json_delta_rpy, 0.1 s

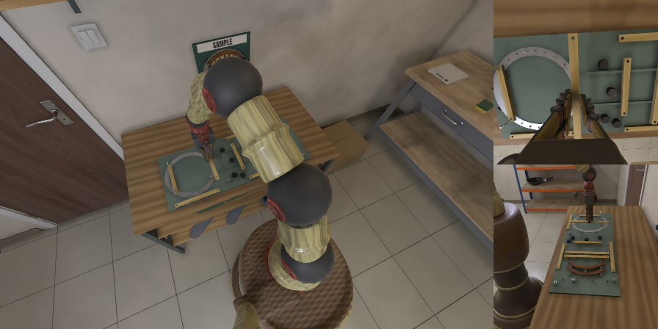R 609 108 100, 1 -1 -100, -4 -100 1, 17. Camera 40 165 938, 46 -21 -86, -41 -91 0

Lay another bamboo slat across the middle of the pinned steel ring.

{"arm": {"position": {"x": -0.2, "y": 23.9, "z": 0.3}, "rotation": {"roll": 0.2, "pitch": -0.3, "yaw": 0.5}, "grip": 0.07}}
